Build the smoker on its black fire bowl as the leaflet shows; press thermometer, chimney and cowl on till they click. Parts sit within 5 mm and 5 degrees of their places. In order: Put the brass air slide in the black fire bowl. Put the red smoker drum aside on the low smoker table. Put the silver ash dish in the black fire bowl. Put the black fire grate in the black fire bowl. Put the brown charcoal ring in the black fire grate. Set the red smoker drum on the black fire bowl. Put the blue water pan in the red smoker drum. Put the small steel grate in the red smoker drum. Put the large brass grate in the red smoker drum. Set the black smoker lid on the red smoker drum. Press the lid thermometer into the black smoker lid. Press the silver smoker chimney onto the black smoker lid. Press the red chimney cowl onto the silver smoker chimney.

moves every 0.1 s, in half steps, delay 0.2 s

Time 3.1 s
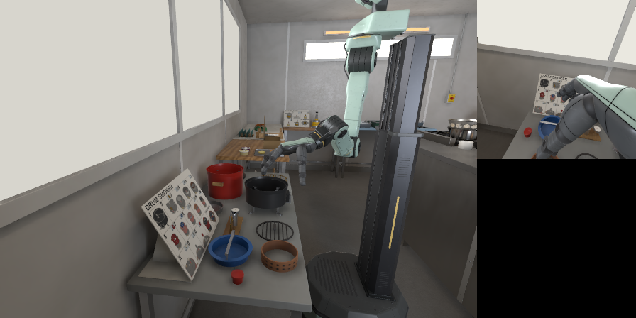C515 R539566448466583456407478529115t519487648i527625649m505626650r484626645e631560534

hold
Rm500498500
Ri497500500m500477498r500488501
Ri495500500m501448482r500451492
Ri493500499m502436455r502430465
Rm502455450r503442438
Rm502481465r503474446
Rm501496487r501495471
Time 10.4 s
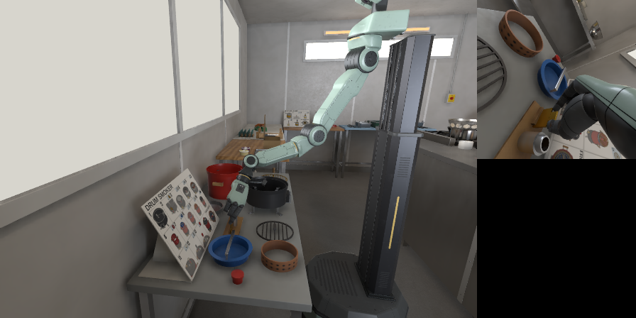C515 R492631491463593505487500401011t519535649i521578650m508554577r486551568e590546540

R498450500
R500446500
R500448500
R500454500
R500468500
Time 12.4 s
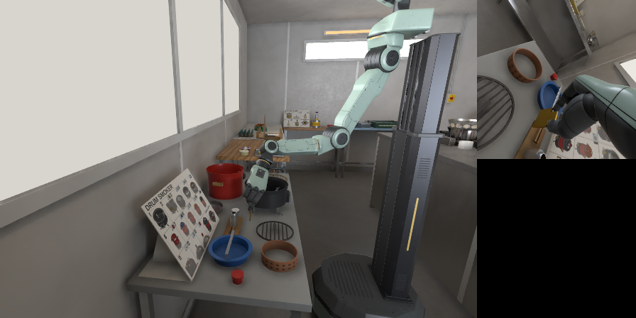C515 R513613487462593506487501401011t520535649i521578650m508554576r486551568e615549537

hold
hold
R520496516
R539496536500498500500
R560492549500496500500
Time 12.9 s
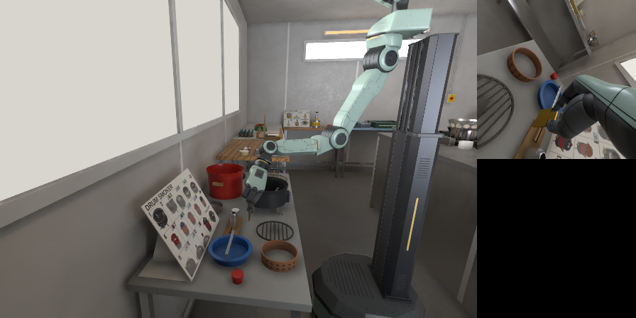C515 R512613488463593506487501401011t520535649i521578650m508554575r486551568e615549538

R579484555500494500500
R592478557500492500500
R592476557500490500500
R589476556502490498500
R589474556502492498500
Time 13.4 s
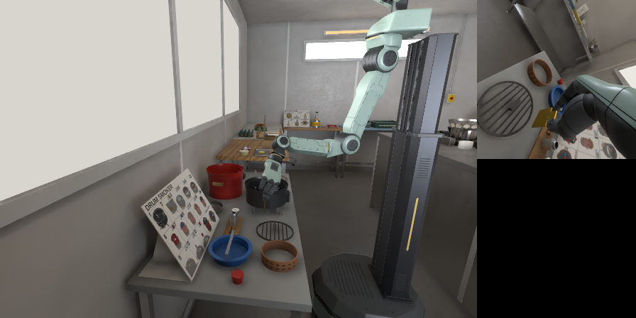C515 R532609502462592503492500400008t521537648i521575650m508554575r486551568e633558545

R590476558500492498500
R590482562500492498500
R588490564502494498500
R587498566502494498500
R581504573t500510497
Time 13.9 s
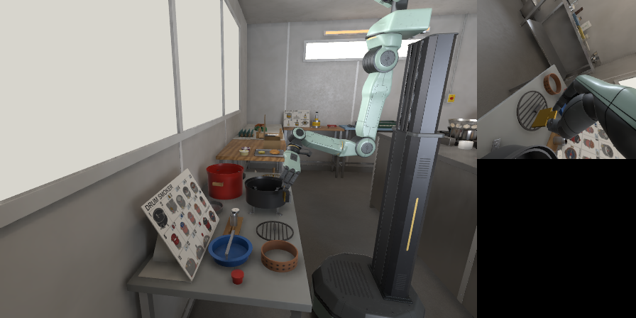C515 R556602517461592500500500400008t521537648i521575650m508554575r486551568e656562551

R572506578
R543500586502508498500
R509494592502518498500
R481500581502522498500
R469510562502520498500
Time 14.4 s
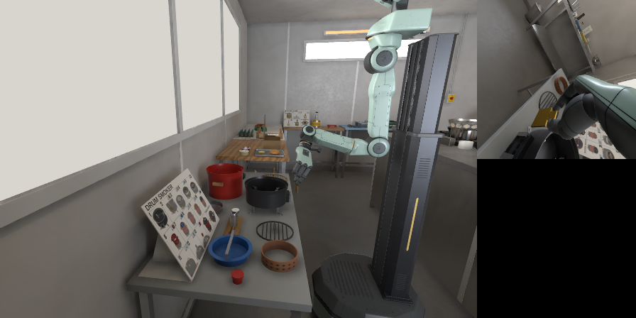C515 R573602539461592500498499400008t520537648i521575650m508554575r486551568e673562549

R478516539502512498500
R496516519502506500500
R503508506
R502502502
hold
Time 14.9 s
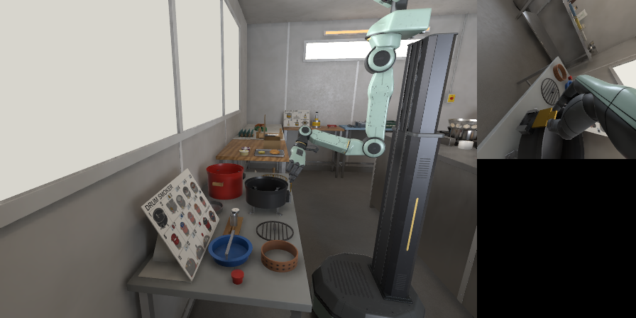C515 R569605551463593505486499401008t520537648i521575650m508554575r486551568e669562549

hold
hold
hold
hold
R500502502496500500500
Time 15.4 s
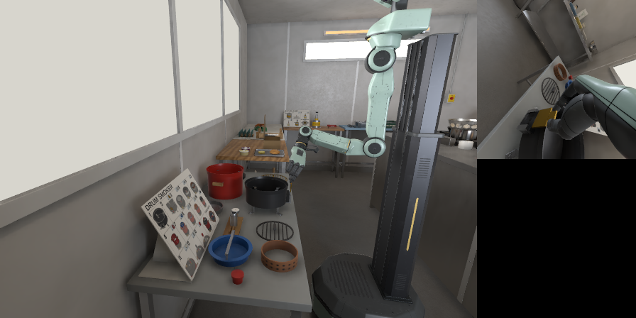C515 R569605551462593505486500401008t520537648i521575650m508554575r486551568e670562549

R499506506488500503500
R499510510483502506500
R503510508485502506500
R504510503491500505500
R504508502497500504500
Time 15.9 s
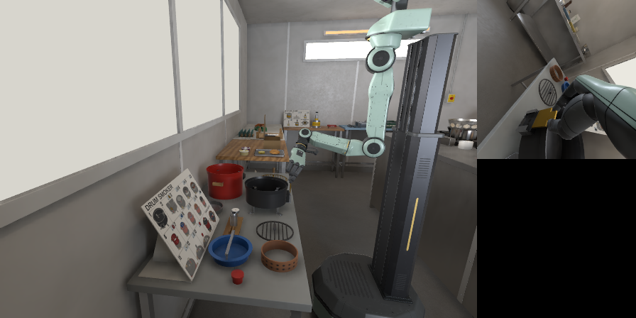C515 R569607552460592498485492401008t520537648i521575650m508554575r486551568e669562549

R502506500
R498504500
R494502501
R494502503
R498502500
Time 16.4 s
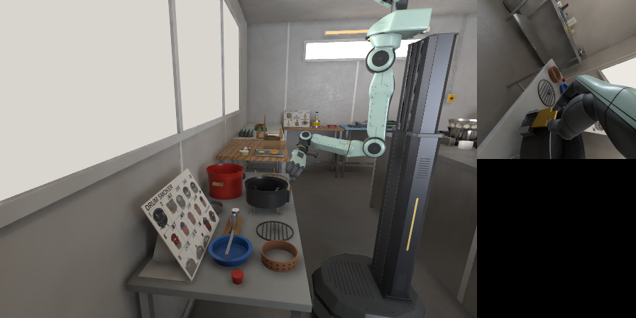C515 R569609552457590494485487402008t520537648i521575650m508554575r486551568e670562548

R500504500
R500506500
R500504502
R501502506
hold
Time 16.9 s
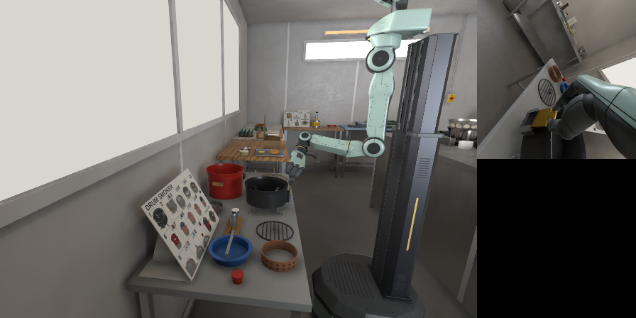C515 R568610553458590495485487402008t520537648i521575650m508554575r486551568e669562548

R500502502502500500500
R500506498504500500500
R500506496506500499500
R499506494508500497500
R499508494508500497500
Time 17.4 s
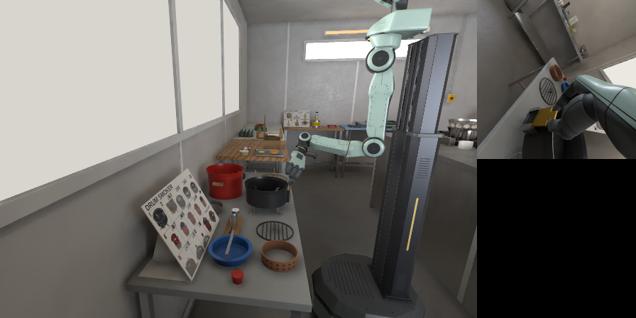C515 R568611553458591496485489402008t520537648i521575650m508554575r486551568e669562548

R500506496
hold
hold
R500506498502500498500
R500512496
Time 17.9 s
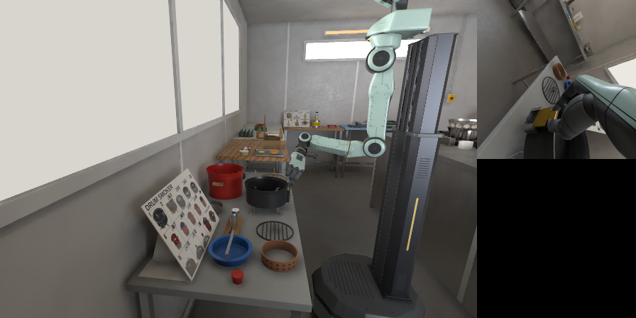C515 R568612552459591500485493401008t520537648i521575650m508554575r486551568e670562548

R500514496502500496500t500511497i501490498
R500516498502500496500
R498518500
R498518500500500498500
R498516500500500496500
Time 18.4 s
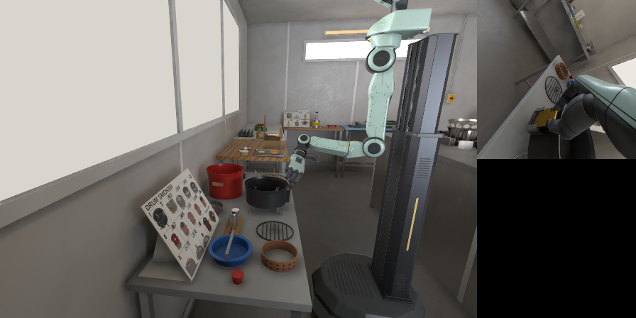C515 R568616552462592501485495401008t520537648i521575650m508554575r486551568e669562549

R498512500
R498508500
R500508500
hold
R500504500500500498500
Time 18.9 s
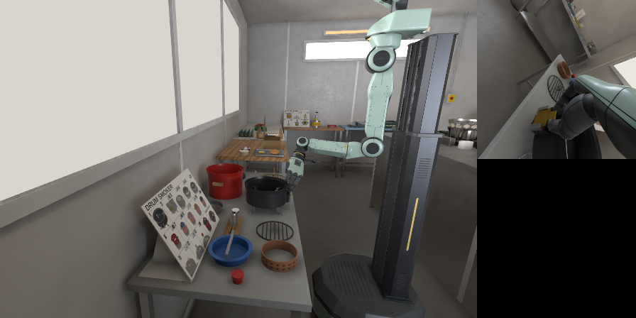C515 R568620552463593501485495401008t520537648i521575650m508554575r486551568e668563550

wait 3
Rt501505499i501495499
R500502500t501500500i500499500
Rt500499500i500501500
R500498498
R504480498t500499500i500501500
R506462499t500499500i500501500
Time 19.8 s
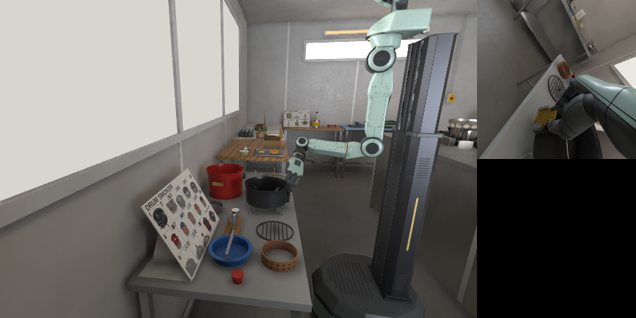C515 R568620552464593501485495401010t519536648i521576651m508554575r486551568e667563550

R506450501t500495500i499505500m500500501r500500501
R506446499i499506499m500500502r500498505
R504458500m500499508r500499506
R502476500i500502500r500499507
R500490500m500500507r500499506
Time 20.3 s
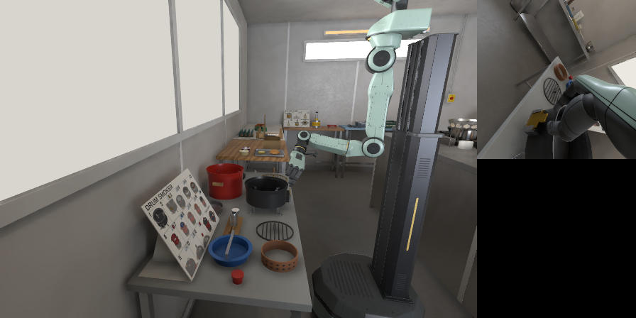C515 R569610552464593501485495401017t519531648i520581650m508554576r486551570e669562549

Rm500500503r500498505
Rm500500503r500499503
Rm499500503
Rm499499504
Rt500491502i499512500m499500507r500500502
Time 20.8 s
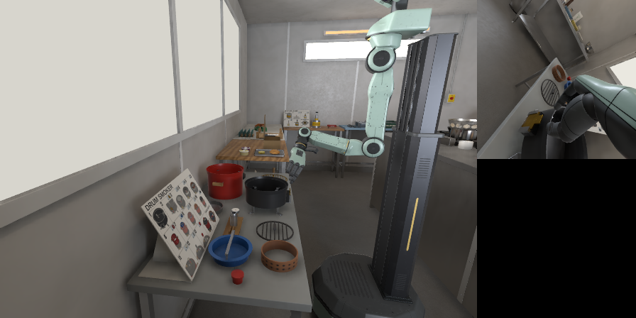C515 R570606551464593501485495401018t519530648i520583650m508552585r487548579e669562549

Rt500468501i500533496m498515529r499501515
Rt500445491i500557484m497556546r497529547
Rt499443481i503554478m497587534r496582550
Rt499460480i507533484m500584508r498601523
Rt499480485i507517489
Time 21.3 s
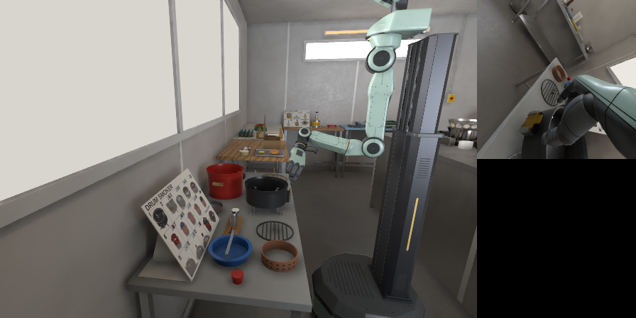C515 R570607552464593501485495401075t519499649i520618646m506569620r485551601e669562549

Rt501493492m501520492r502527491
Rt501496495m500507496r501511494
hold
B501500500
B507500500
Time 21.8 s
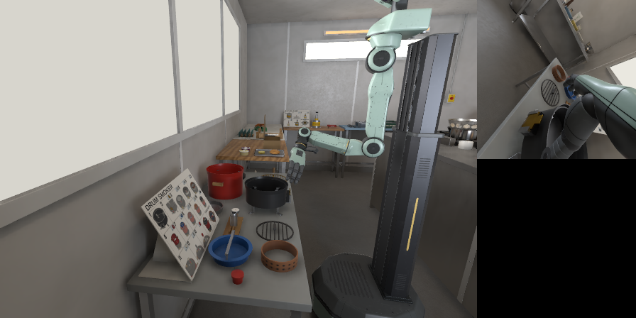C515 R570607551464593501485495401115t519457627i527655627m505654628r484651626e669562549

B517500500
B530500500
B540500500
B548500500
B553500500
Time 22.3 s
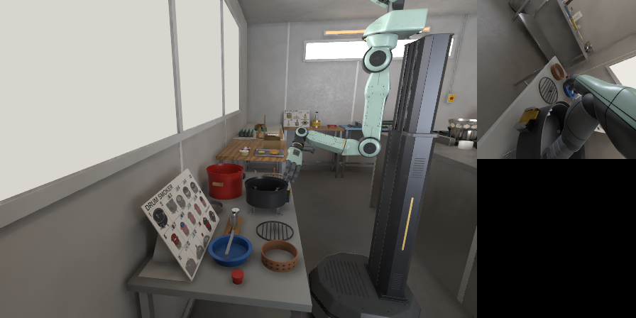C515 R563606553464593501485495401115t519456626i527655626m505656626r484657622e662562551

B554500500
B553500500
B548500500
B540500500
B530500500
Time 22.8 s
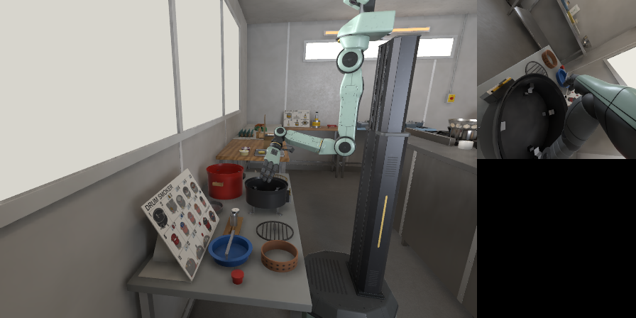C515 R535607558464593501485495401115t519456626i527655626m505656626r484657622e634562556

B518500500
hold
hold
hold
hold
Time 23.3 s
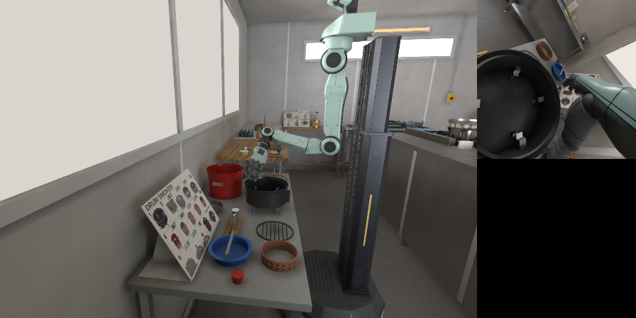C515 R521607561465594501485495401115t519456626i527655626m505656626r484657622e620562559

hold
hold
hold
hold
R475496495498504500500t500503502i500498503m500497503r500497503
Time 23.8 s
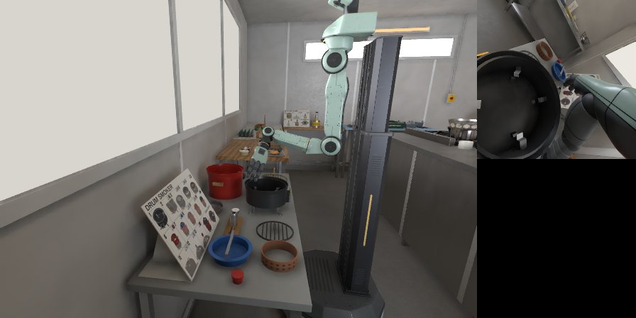C515 R521607561464593501485495401115t519456626i527655626m505656626r484657622e620562559

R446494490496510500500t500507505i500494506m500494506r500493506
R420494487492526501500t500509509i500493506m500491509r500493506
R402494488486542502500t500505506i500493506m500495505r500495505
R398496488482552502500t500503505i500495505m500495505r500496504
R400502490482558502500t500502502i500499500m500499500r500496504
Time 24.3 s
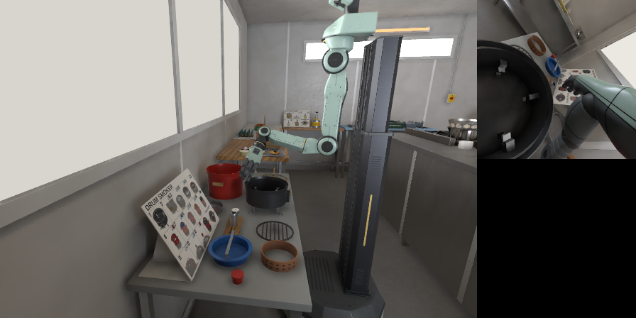C515 R511606559464593502475492403115t519462631i527650631m505650633r484651628e615563561

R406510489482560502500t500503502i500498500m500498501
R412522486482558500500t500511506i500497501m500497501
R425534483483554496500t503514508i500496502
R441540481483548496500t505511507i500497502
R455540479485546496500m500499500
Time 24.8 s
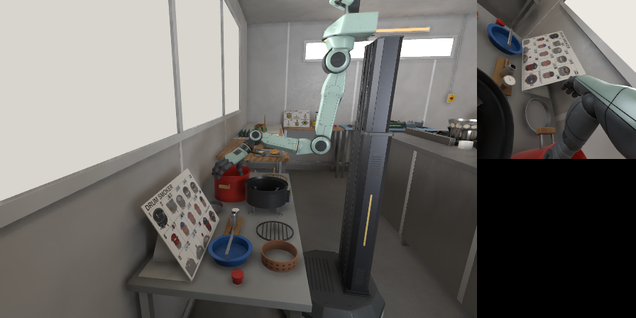C515 R485606557469595507429482432115t514463633i527645635m505645636r484646633e605562563

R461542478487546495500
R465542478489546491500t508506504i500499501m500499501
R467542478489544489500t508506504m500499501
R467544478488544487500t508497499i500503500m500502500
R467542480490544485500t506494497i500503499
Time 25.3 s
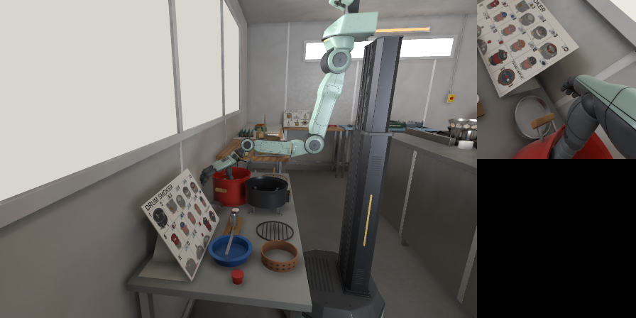C515 R472616553482598507406485470115t512470637i527642637m505643637r484645633e595560561

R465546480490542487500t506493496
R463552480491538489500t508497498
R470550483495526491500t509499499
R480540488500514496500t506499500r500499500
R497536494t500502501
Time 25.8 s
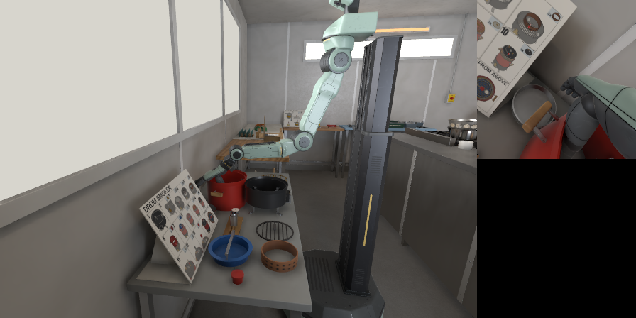C515 R464627548497600501400497505115t516465635i527644636m505645637r484645633e578555557

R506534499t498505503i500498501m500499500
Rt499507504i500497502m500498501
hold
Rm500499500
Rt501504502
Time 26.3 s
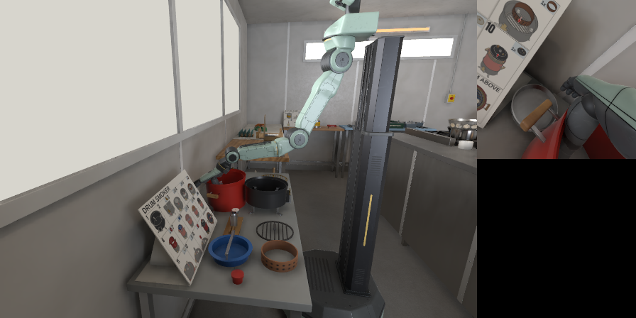C515 R459629546499600499401499512115t519465635i527643637m505644637r484645633e573553556

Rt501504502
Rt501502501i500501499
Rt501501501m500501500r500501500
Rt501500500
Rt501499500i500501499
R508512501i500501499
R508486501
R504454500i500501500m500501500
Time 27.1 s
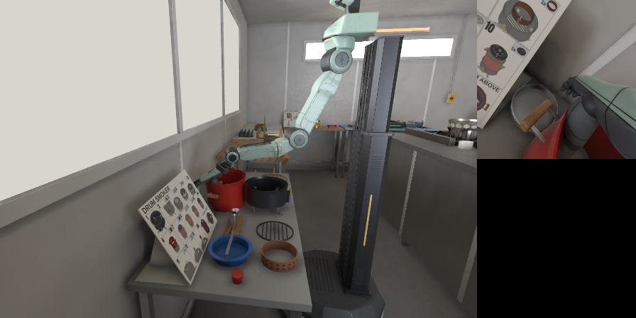C515 R459629546499600499401499512115t518469637i527642637m505644638r484646633e573553556

R500424498t501499499i500501500
R502430500t501499499i500501500
R502456502
R500484500
hold
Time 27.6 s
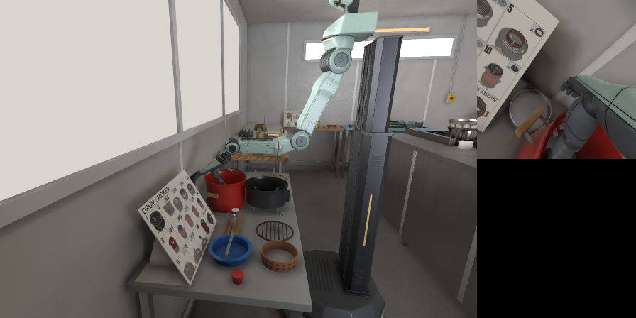C515 R460616546499600500401499514115t519468637i527644636m505644638r484646633e576554556

hold
hold
R502482502
R500466504
R501456506
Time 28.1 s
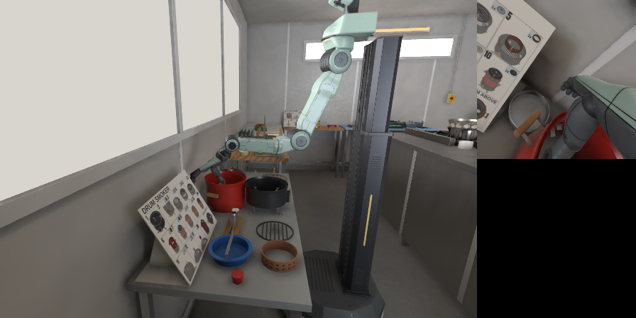C515 R460614546500600500401500514115t519468636i527644636m505644638r484646633e576554556

R501458506
R500468504
R500480502
R500490500
hold
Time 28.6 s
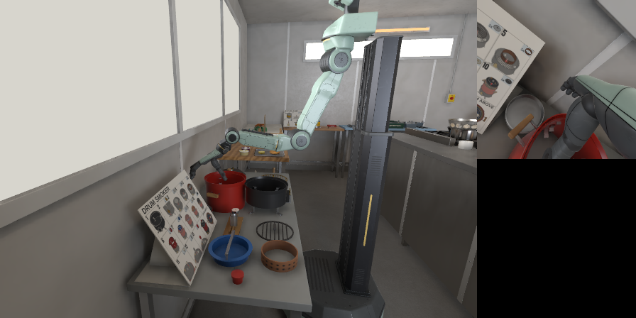C515 R460605547499600500401499514115t519468636i527644636m505645638r484646633e576554557

hold
hold
Rt501501501i500498502m500499500
Rt504507505i500491507m500495504r500497503
Rt498514509i500486510m500494506r500490507
Rt497516509i500486509m500489509r500485510
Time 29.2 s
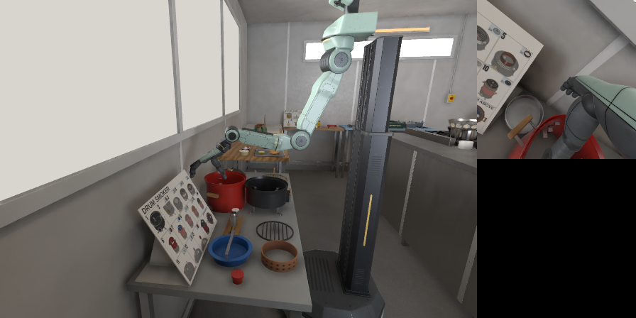C515 R460603547500600500401500514115t520468637i527643638m505644638r484646633e576554556

Rt500513506m500486508r499490507
Rt502507503i500492504m500488506r499493505
Rt501503501i500496502r500494503
Ri500498501
R504498500500502502500t500502500i500498500m500498500r500495501
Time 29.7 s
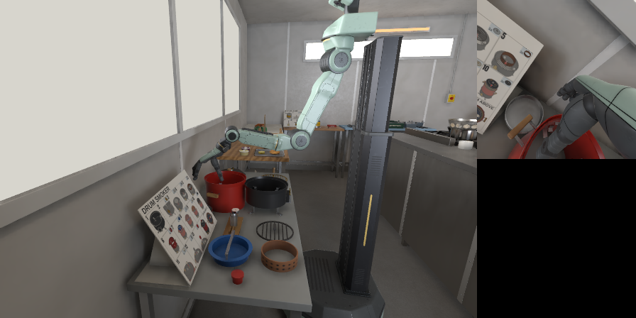C515 R460603547500600500401500514115t520486647i527626649m505627649r483631644e576554556

R520488498498508514500t500505501i500495501m500495500r500494500
R538474497495516527500t500508501i500493500m500491500r500491500
R552466498492524537500t500510501i500494499m500489500r500490500
R560464497491530543500t500511500i500494498m500489500r500490500
R568474494494534537500t500510500i500493499m500490500r500490500
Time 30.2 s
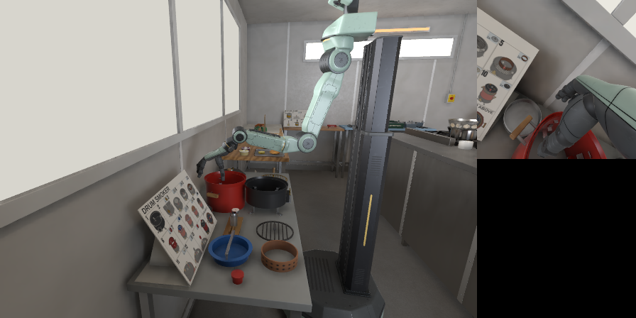C515 R465599547486599498404486523104t519494648i527616651m505619650r484619645e585558557

R574484493497534529500t500510500i500492500m500490500r500489500
R573492491504538518500t500510500i500490500m500489500r500489500
R569498490513542507500t500511500i500489500m500489500r500489500
R563502486518544500500t500511500i500489500m500489500r500489500
R555518489524544495500t500510500i500490500m500489500r500489500
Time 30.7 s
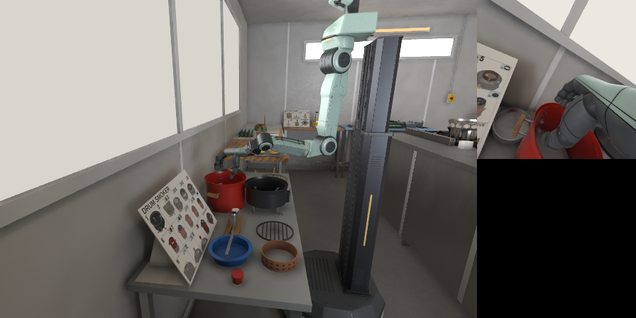C515 R483593545460591507423462552072t520510649i527603650m505601650r484602645e611562559

R547530492523540491500t500509500i500490500m500489500r500490500
R534532496515526492500t500508500i500495500m500495500r500495500
R520524498t500502500i500495500m500497500r500497500
R510514501502502498500t500503500
Rt500501500i500498500m500498500
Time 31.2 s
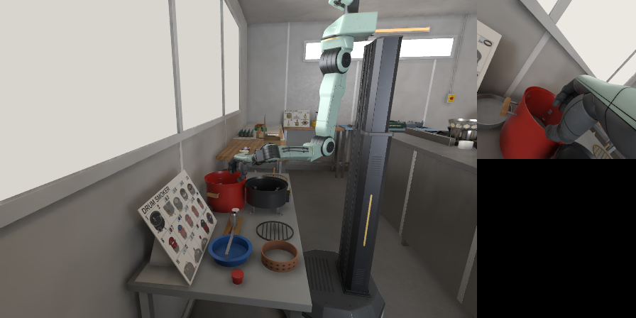C515 R496599545469589534441454567044t519525649i527589650m506587650r484588645e607562555

Rt500506499i500497500m500497500r500499500
Rt500501500i501500500m499500500
Rm500501500
Ri500501500
hold
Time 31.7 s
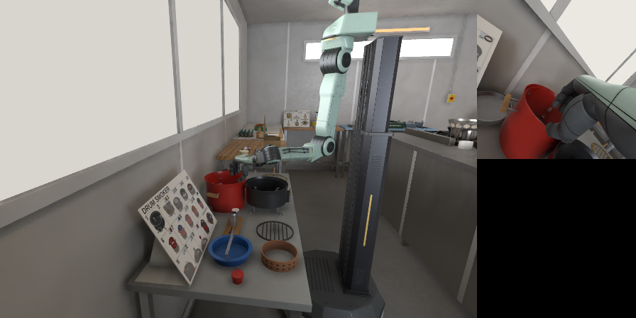C515 R497600545470589534441454567038t519528648i527585650m505585650r484586645e608562555

hold
R500520500
R502540502
R502550502
R502554502
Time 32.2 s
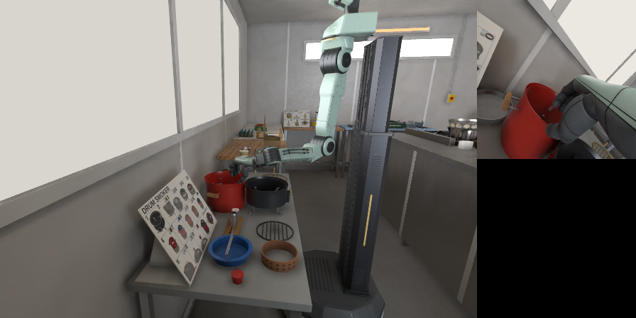C515 R497603545470589534441455567040t519527649i527586650m506586650r484586645e607562555

R500554500
R500548500t500502500i500499500m500498500r500499500
R500534500m500499500r500498500
R500522500t501508499i500496500m500498500
R500510500t500501500i500498500
